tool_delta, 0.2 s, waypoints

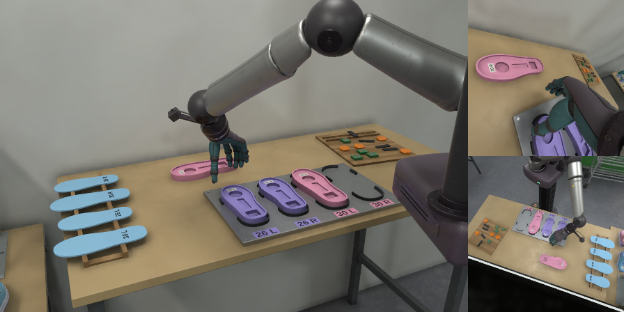R -31 490 1043, 1 100 0, 43 0 91, 89, tips 15 -5 125, 21 99 126, 4 98 126, -12 99 122, -28 99 105. Base. Camera 555, 0 40 92, 100 1 0

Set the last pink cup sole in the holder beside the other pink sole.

R528524500500501476499t500500500i500500500m500500500r500500500l500500500
